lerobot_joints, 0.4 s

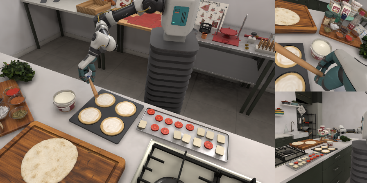R joints -13 64 119 29 -75 94, 416 -467 123, 18 19 -96, 53 -85 -7, 11, tips 17 32 124, 23 59 126, 5 57 125, -10 43 56, -22 42 51. Torso joints 449. Base. Camera 1224 -161 758, -77 -4 -64, -10 99 6
{"j1.pos": -13.0, "j2.pos": 64.5, "j3.pos": 119.0, "j4.pos": 28.7, "j5.pos": -75.4, "j6.pos": 93.6, "grip.pos": 12, "thumb_x.pos": 16.6, "thumb_y.pos": 31.9, "thumb_z.pos": 124.1, "index_x.pos": 23.4, "index_y.pos": 58.5, "index_z.pos": 125.6, "middle_x.pos": 5.4, "middle_y.pos": 57.5, "middle_z.pos": 124.7, "ring_x.pos": -10.5, "ring_y.pos": 42.9, "ring_z.pos": 56.0, "little_x.pos": -22.1, "little_y.pos": 42.0, "little_z.pos": 50.6, "t1.pos": 448.9, "forward.pos": 0.0, "left.pos": 0.0, "turn_left.pos": 0.0}

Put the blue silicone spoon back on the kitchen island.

{"j1.pos": -4.8, "j2.pos": 61.1, "j3.pos": 108.2, "j4.pos": 26.6, "j5.pos": -86.5, "j6.pos": 95.8, "grip.pos": 0, "thumb_x.pos": 20.0, "thumb_y.pos": 56.1, "thumb_z.pos": 115.0, "index_x.pos": 20.9, "index_y.pos": 43.7, "index_z.pos": 120.0, "middle_x.pos": 5.5, "middle_y.pos": 47.9, "middle_z.pos": 119.9, "ring_x.pos": -10.2, "ring_y.pos": 42.7, "ring_z.pos": 55.8, "little_x.pos": -21.4, "little_y.pos": 41.2, "little_z.pos": 51.0, "t1.pos": 448.9, "forward.pos": 0.0, "left.pos": 0.1, "turn_left.pos": 0.0}
